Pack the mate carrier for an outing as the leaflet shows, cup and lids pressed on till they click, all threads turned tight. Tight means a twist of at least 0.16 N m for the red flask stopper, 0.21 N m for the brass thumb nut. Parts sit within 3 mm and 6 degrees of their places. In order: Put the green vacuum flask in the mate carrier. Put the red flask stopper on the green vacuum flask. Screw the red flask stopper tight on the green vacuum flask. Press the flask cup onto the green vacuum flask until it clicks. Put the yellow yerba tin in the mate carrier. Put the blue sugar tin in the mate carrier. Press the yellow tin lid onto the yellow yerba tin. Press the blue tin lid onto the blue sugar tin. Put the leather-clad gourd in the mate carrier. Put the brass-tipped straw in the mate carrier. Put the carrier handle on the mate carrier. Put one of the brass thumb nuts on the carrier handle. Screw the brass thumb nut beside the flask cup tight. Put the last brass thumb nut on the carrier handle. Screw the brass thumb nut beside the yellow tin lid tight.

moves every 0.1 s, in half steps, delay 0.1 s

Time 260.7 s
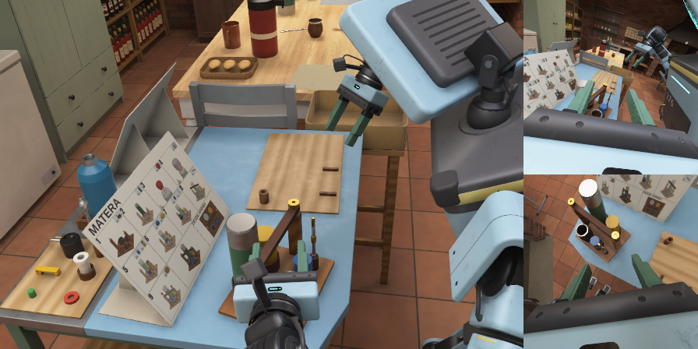C535 R533648492449583475456500590070e595614574 L499636392505507600600496496057e546686316

hold
hold
hold
hold
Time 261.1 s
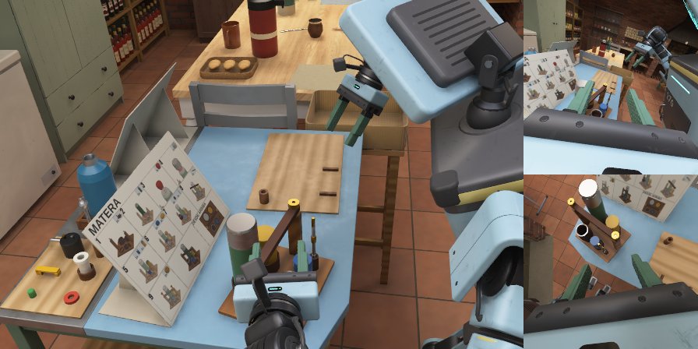C535 R533648492449583475456500590070e595614574 L499636392505507600600496496057e546686316

done
